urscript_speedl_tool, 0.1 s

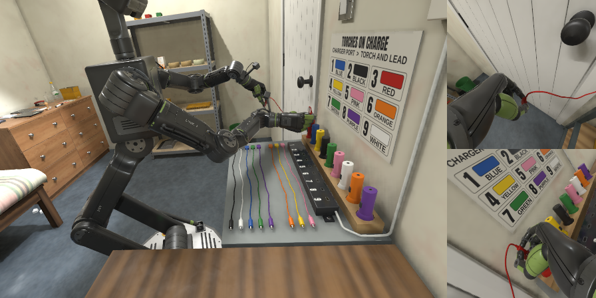R 331 319 869, 94 10 33, 34 -6 -94, 1, tips 18 34 106, 20 55 107, 6 45 63, -10 43 56, -22 42 51. L 174 310 1120, 30 92 -24, -62 0 -78, 3, tips 15 -34 124, 16 -61 125, 7 -45 63, -10 -42 56, -22 -42 51. Base. Camera 1241, -5 44 90, 99 11 0

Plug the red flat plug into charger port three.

speedl(in_tool([-0.009, 0.000, 0.000, -0.01, -0.02, -0.12]), a=5) # right
rq_move(255) # right
set_thumb([0.000, 0.012, -0.012]) # right
set_index([0.003, -0.009, -0.010]) # right
set_middle([0.000, 0.000, 0.000]) # right
set_ring([0.000, 0.000, 0.000]) # right
set_little([0.000, 0.000, 0.000]) # right
speedl(in_tool([0.000, 0.000, 0.000, 0.00, 0.00, 0.00]), a=5) # left
rq_move(255) # left
set_thumb([0.000, 0.000, 0.000]) # left
set_index([0.000, 0.000, 0.000]) # left
set_middle([0.000, 0.000, 0.000]) # left
set_ring([0.000, 0.000, 0.000]) # left
set_little([0.000, 0.000, 0.000]) # left
set_base([0.000, 0.000, 0.00])
